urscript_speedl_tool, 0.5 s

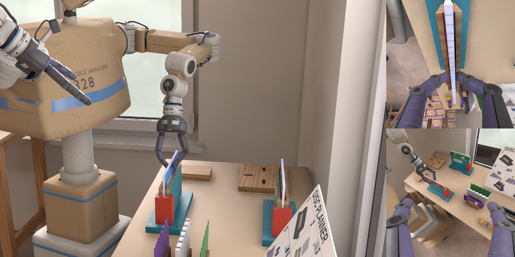R -256 235 1012, 62 66 41, 41 17 -90, 126, tips 0 -74 146, 0 74 147. L -70 539 1297, -5 92 -39, 98 -2 -18, 6, tips 0 15 144, 0 -7 146. Base. Camera 1500, 0 31 95, 100 0 0

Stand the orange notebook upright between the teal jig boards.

speedl(in_tool([0.000, 0.000, 0.000, 0.00, 0.00, 0.00]), a=5) # right
rq_move(0) # right
set_thumb([0.000, 0.000, 0.000]) # right
set_index([0.000, 0.000, 0.000]) # right
speedl(in_tool([-0.008, -0.001, -0.018, 0.00, 0.00, 0.00]), a=5) # left
rq_move(202) # left
set_thumb([0.000, 0.014, 0.004]) # left
set_index([0.000, -0.030, 0.002]) # left
set_base([0.000, 0.000, 0.000])
